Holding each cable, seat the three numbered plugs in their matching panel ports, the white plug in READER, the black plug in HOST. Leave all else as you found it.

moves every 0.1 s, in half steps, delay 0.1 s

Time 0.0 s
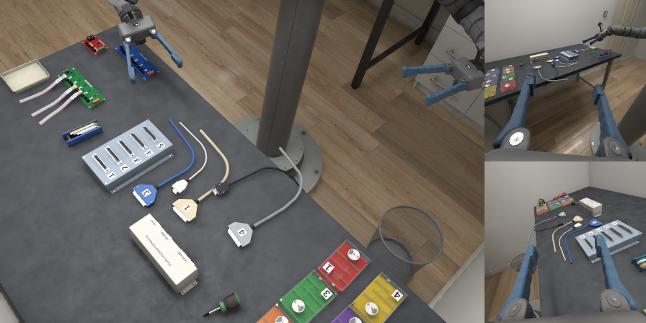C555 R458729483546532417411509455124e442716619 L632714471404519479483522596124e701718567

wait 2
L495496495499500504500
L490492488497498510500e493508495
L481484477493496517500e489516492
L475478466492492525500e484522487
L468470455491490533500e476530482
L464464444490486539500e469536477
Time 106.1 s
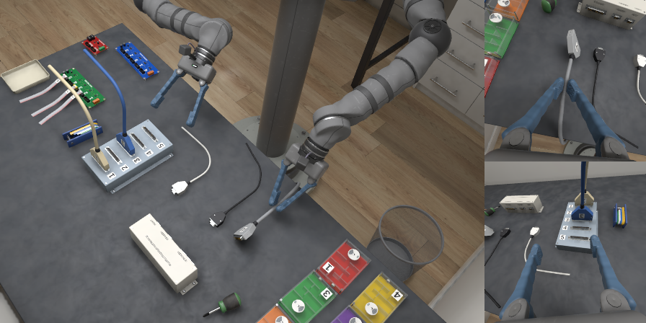C555 R468745459456553428414500552105e441727567 L541754396458579456425497566007e630676475

L498414500520464515500e503438496
L496418501522460517500
L493424505522458517500
L489428506522458517500
L484432510522458517500
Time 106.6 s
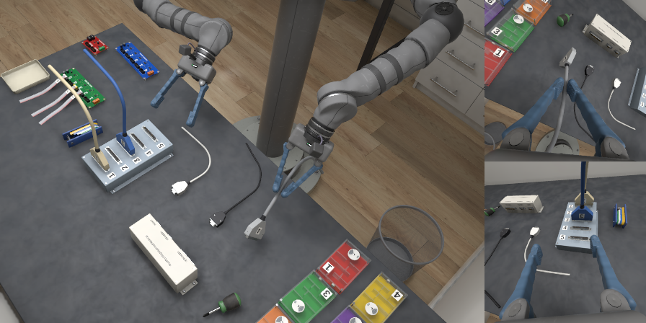C555 R468745459456553428414500552105e441727567 L540737396460580456412481544007e631665475

L480436511522458517500
L476440513522458517500
L472444514522458515500
L469446516522458515500e465456505
L465452519522458515500e463458507
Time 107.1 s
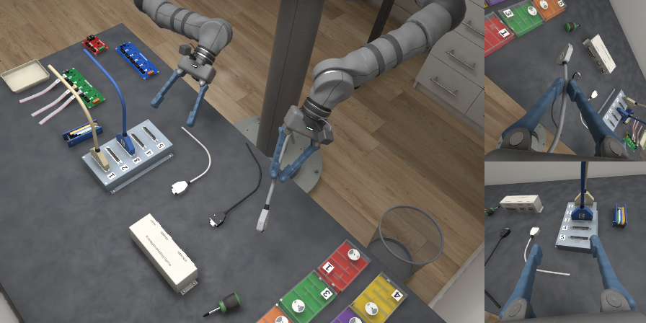C555 R468745459456553428414500552105e441727567 L536723399463582457407465512007e627656475

L463456519520458517500e463460507
L463462521520458517500e463466507
L461466520520458517500e460470508
L458468522522458517500e458474508
L458472522522458517500e456478510
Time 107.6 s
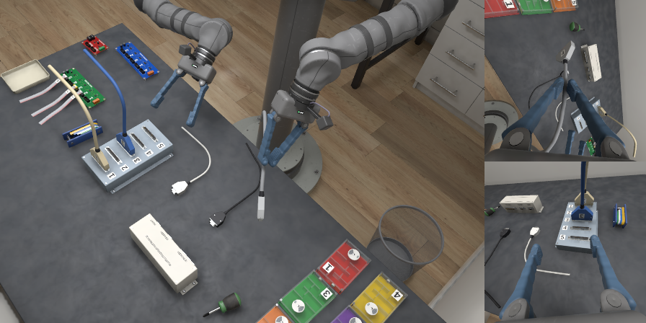C555 R468745459456553428414500552105e441727567 L529714403466584458414454478007e620648476

L458476522522458517500e458480510
L458482522522460517500e458484510
L460486522522458517500
L460490522522458517500
L461492520520458517500
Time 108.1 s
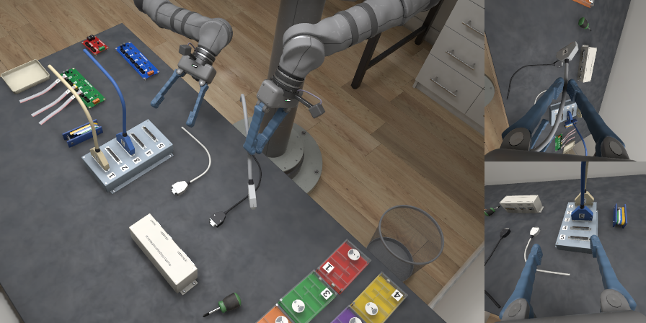C555 R468745459456553428414500552105e441728567 L520710407467586462432450447007e611644478

L461496520520460517500
L465498519520462515500
L467500517518464515500
L471500516516468513500
R504498501498500500500 L474500514514472512500
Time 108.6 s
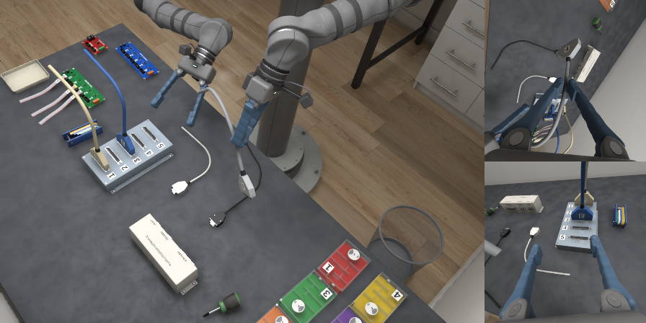C555 R468745459456553428414500552105e441728567 L512709411468588465456453423007e603644480

R531490496491504493500 L478500513513476510500
R564480493484506487500 L482500510509480509500
R594470482477510480500 L487500506507484507500
R610464468471512476500 L491500505505490505500
R614464452470512473500 L493500503504494503500
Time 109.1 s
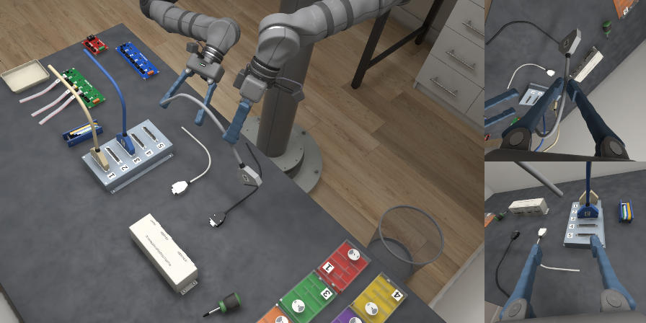C555 R476742458457550425416508554105e448733564 L508709414467588466474457413007e599644481

R614462440470512473500 L498500502
R610464429469512475500
R603464418471510476500
R596466409473508476500e585504416
R589468402475506476500
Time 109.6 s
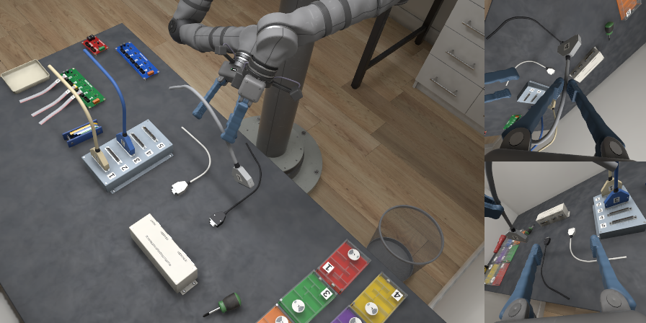C555 R499735446459542419425535557105e472744550 L507709414467588467477459412007e598644481

R584470397475506478500
R578472394477504478500
R570474397479504481500
R563476404483502481500
R551482419486502486500
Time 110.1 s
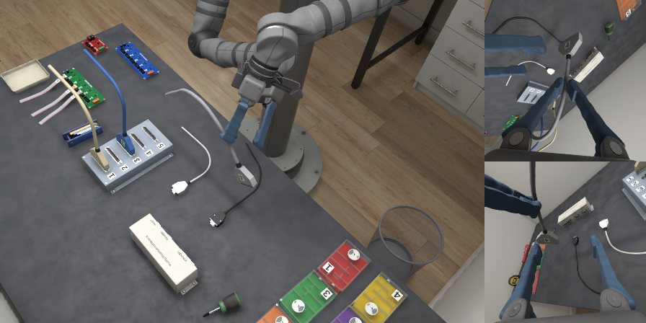C555 R517729425460535415436556553105e488742533 L507709414467588467477458412007e598644481

R536486437490500488500
R522492461
hold
R503500494
hold
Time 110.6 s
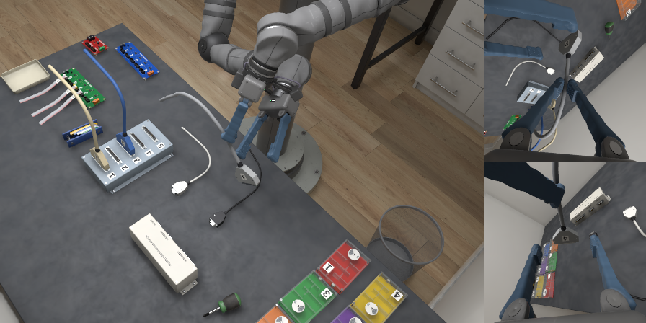C555 R524726413462532413441564549105e495737525 L507709414467588467477458412007e598644481

hold
hold
hold
hold
hold
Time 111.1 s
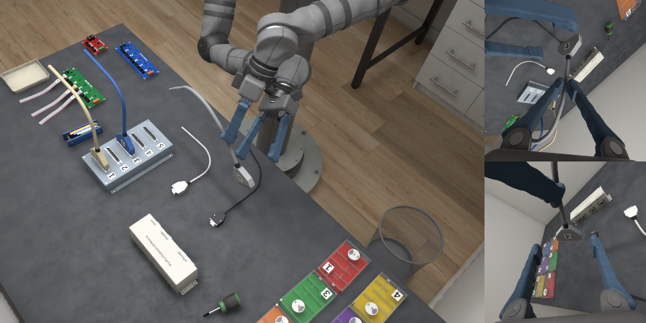C555 R524726412462531413441564549105e495737525 L507709414467588467477458412007e598644481

hold
hold
hold
hold
hold
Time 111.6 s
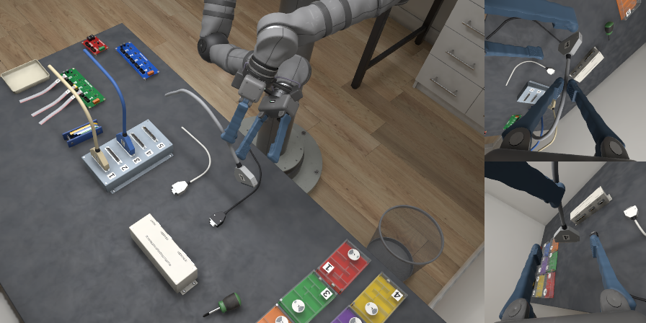C555 R524726412462531413441564549105e495737525 L507709414467588467477458412007e598644481

hold
hold
hold
hold
hold
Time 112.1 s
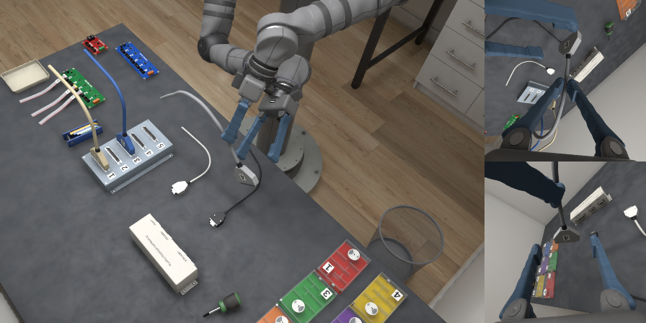C555 R524726412462532413441564549105e495737525 L507709414467588467477458412007e598644481

hold
hold
hold
hold
hold
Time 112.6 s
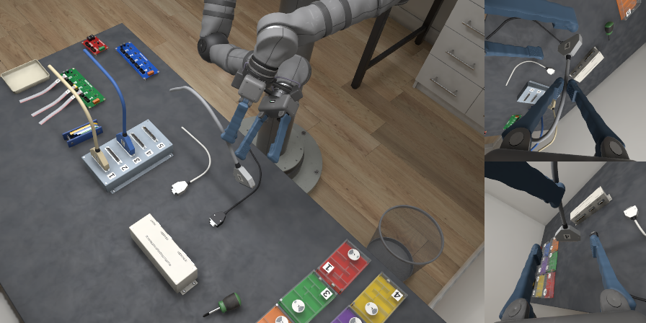C555 R524726412462531413441564549105e495737525 L507709414467588467477458412007e598644481

hold
hold
hold
hold
hold
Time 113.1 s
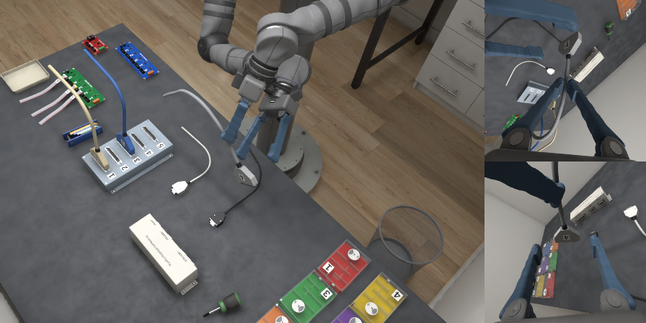C555 R524726412462531413441564549105e495737525 L507709414467588467477458412007e598644481

hold
hold
R487508476502506498500
R476518456507512497500
R468522443507512497500
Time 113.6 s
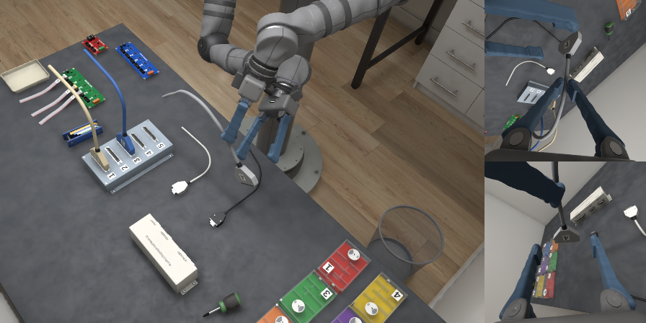C555 R524726412462532413441564549105e495737524 L507709414467588467477458412007e598644481

R470524445507510497500
R473520450
R476518456
R482512469
hold
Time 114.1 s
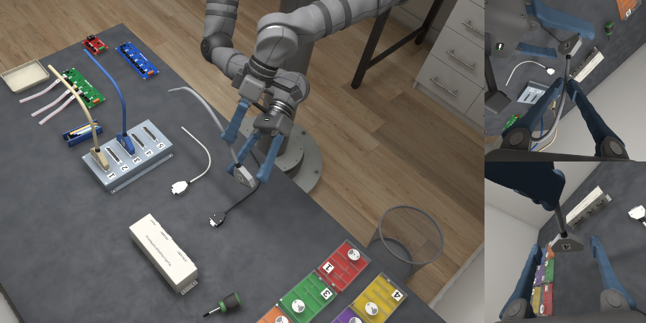C555 R518731400457536417446563555105e498732518 L507709414467588467477458412007e598644481

hold
R500502500500500500460
R500500500500500500460
R500500500500500500460
R500500500500500500460
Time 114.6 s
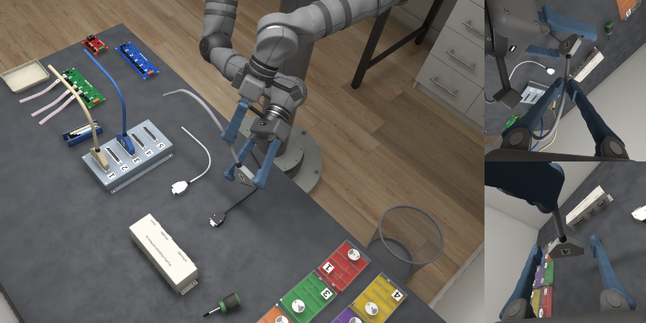C555 R517731399457536417446563555102e497731517 L507709414467588467477458412007e598644481

R500500500500500500460
R500500500500500500490
R500500500500500500490
R500500500500500500490
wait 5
L500500500500500500532
hold
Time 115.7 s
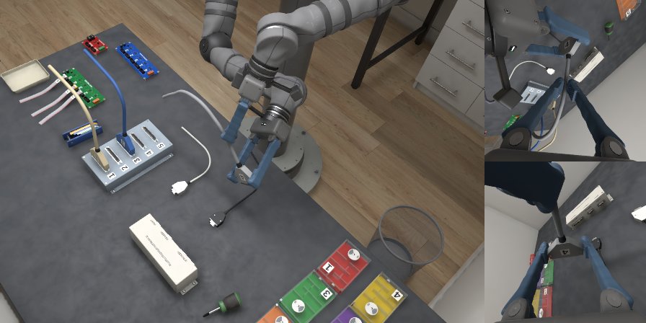C555 R517731398457536417446563555068e497731517 L507709414467588467477458412007e598644481

hold
hold
hold
hold
L505486505
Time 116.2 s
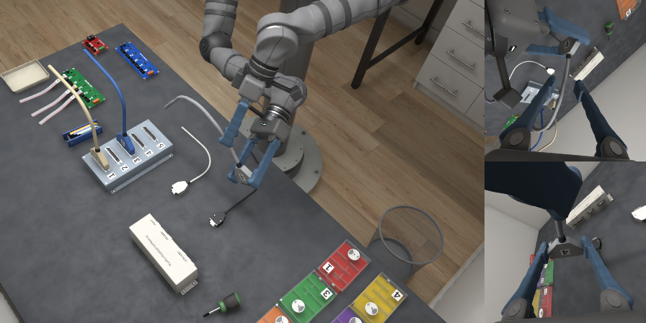C555 R517732398457536417446563555068e497731517 L507709414467588467477458412039e598644481

L512464514e520464503
L508436526495504505500e536444505
L493416535488510510500e546432507
R488502512505500505500 L471404542481516517500e549432509
R464506535514502514500 L456394548474520522500
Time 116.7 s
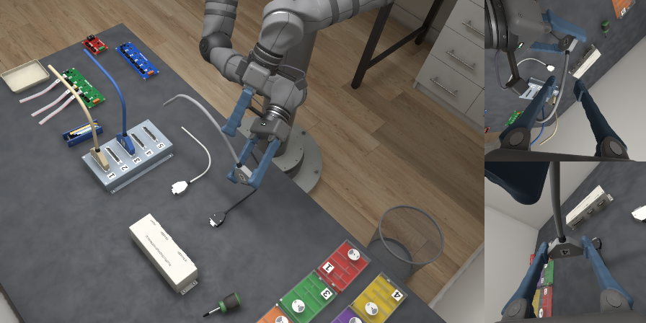C555 R517732398457536417446563555068e497731517 L508701417464587465476455414039e603636482

R437510559523502524500e461518529 L448388553472522526500
R416514578528504528500e450522537 L443386556470524528500
R404516589533506533500 L436396561470526528500
R399516592535506536500 L429414570470526528500
R399516594537506536500 L419440581472526528500
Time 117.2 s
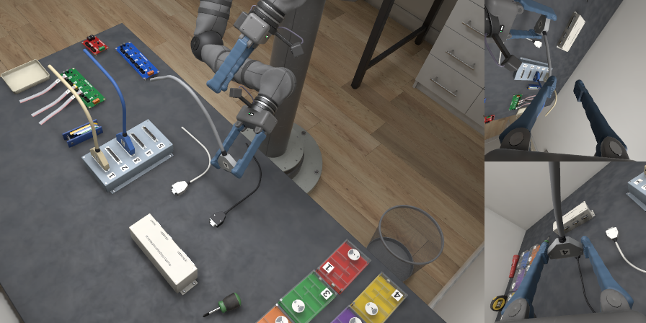C555 R504734410450540423438546564068e489735523 L497678428444570456474435429039e612623485

R397516594537506536500 L412468592472524526500
R399516594537506536500 L404490599472524526500
R399516594537506538500 L402500605474524524500
R401516593535506536500 L404502603474522524500
R404516589533508535500 L409500596476520525500
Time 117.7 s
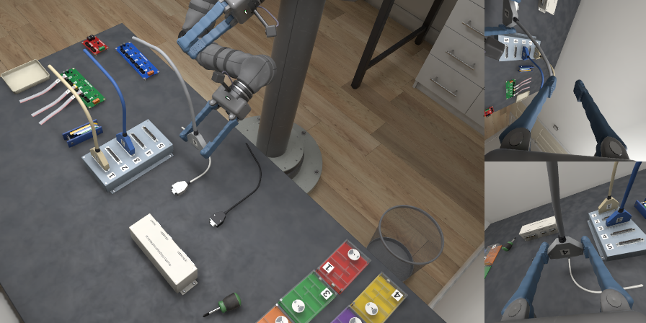C555 R484737429437544435433511573068e479739534 L479671446426549454477417449039e608621487

R416512578530506531500 L421498583479518521500
R432510565525506524500 L435498567481514517500
R453506544518504517500 L457498546486510512500
R474504524
L491500509
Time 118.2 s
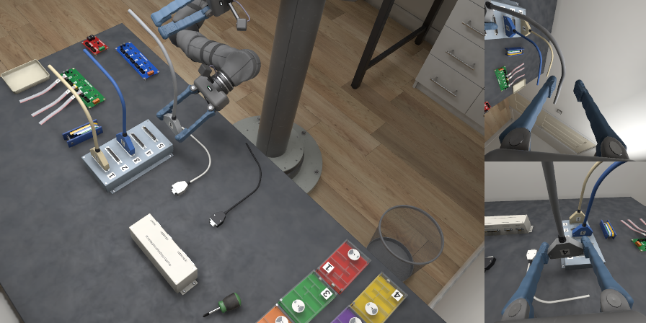C555 R467740444427541446436483575068e470741544 L463671463415533458483408464039e600635483

R497500504
hold
L500500500500500502500
hold
hold
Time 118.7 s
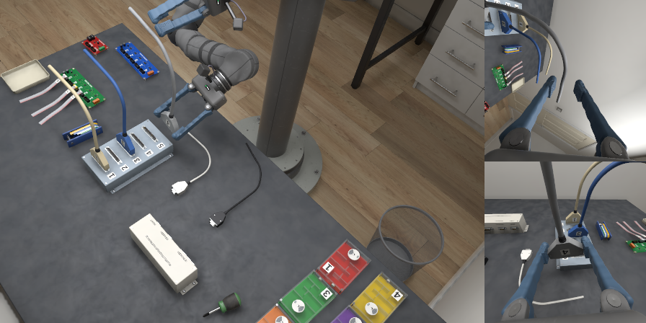C555 R466740446425541447437481575068e470741545 L462671464414530458484408465039e600637483

hold
L487508494498502498500
L475514488494502497500
L466518483492502497500
L466518485492502497500
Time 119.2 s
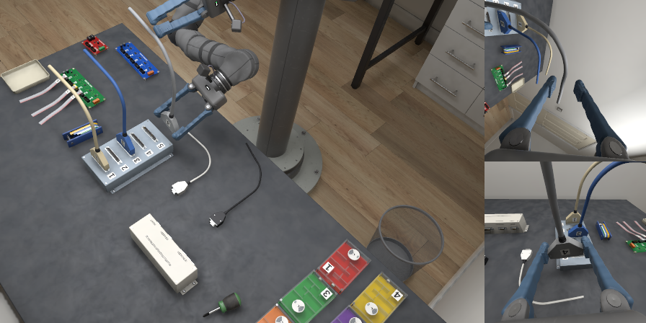C555 R466740446425541447437481575068e470741545 L460672463414530459483407466039e598638483

L475512488
hold
hold
L500500500500500500460
hold
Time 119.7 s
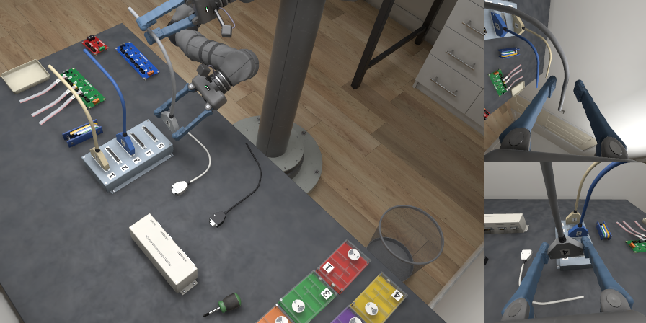C555 R466740446426541447437481575068e470741545 L456674461414530458482406470039e594639484

hold
hold
hold
hold
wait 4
R474506498495500495500 L488502500505502509500
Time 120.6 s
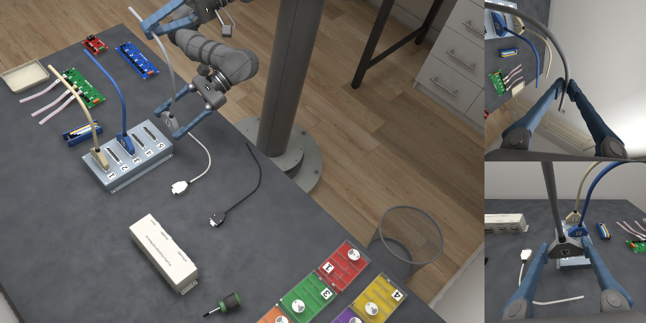C555 R466740446426541447437481575068e470741545 L456674461414530458482406470005e594639484

R448510496487500492500e442478524 L474502498510506518500
R422516496482498487500 L462502498514508526500
R414518495480498485500 L458500496516508531500
R420520496482498485500 L462504498514508528500
R430520496486498488500 L468508497513506524500
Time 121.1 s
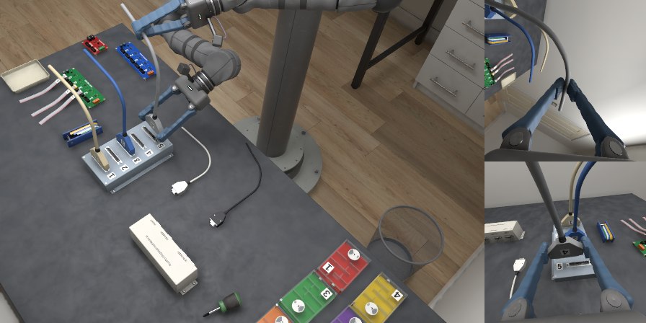C555 R454742445429541443435493576068e459737550 L450674461409521464493408462005e593650482

R448526498 L476518496510504518500
R462532500 L484526498508504513500
R473536502 L488532498504502511500
R477536503 L490532499505502509500
R486526502 L494524499
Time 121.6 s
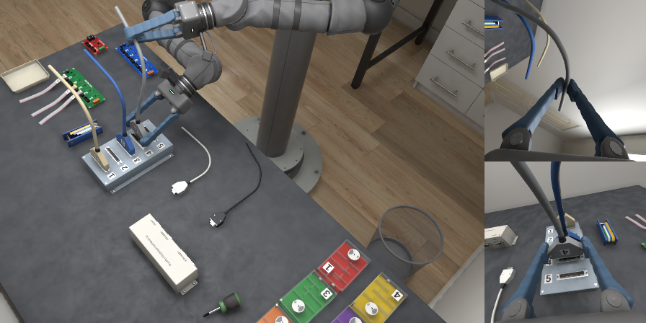C555 R444749444430541441435499576068e449732555 L445679460406513468503410457005e590666482

hold
L500504500500500502500
L500500500
hold
hold
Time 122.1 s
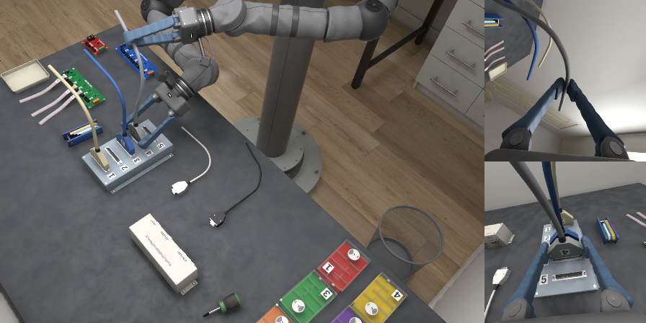C555 R443751445431541441435499576068e448731557 L445681460406511469504410456005e590672483

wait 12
R500502500498500498500 L500504500
R500506500496500497500 L500508500
R500510500 L500510500
R500512500498500498500 L500512500
R500512500 L500512500
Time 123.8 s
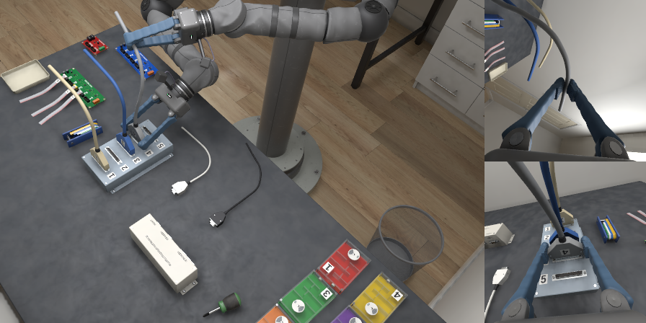C555 R443752445431541440435500576068e448732557 L445682460406511469504410456005e590673483

R502514500501500496500 L500512500
R502520502503500496500
R504526503
R505532505505500495500
R505538505
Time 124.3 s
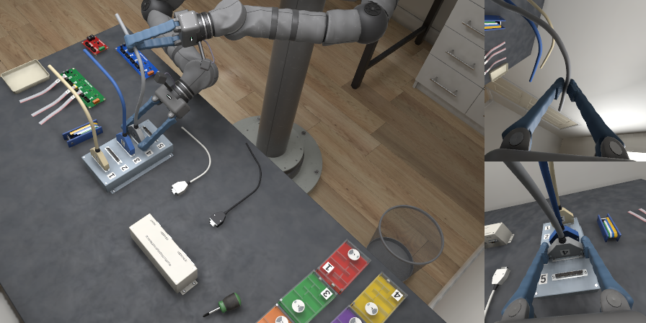C555 R443753444431541440435501576068e449732557 L445684460406511469504410456005e590675483

R505538505505500493500
R503536505505500493500
R502532502507500493500
R502532502509500495500
R502530502507500497500 L498502498
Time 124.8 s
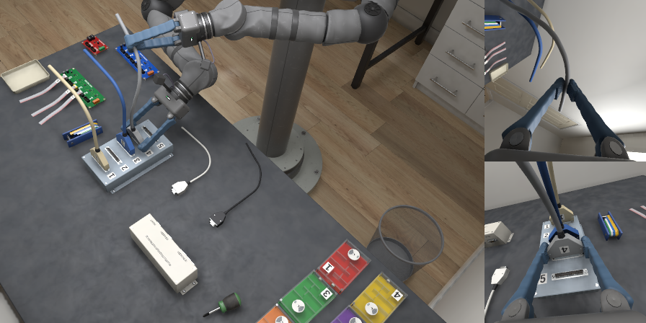C555 R442754444432543441435502576069e448732557 L445684460406511469504410456005e590675483

R503530505504500499500
R503528505502500498500
hold
hold
hold
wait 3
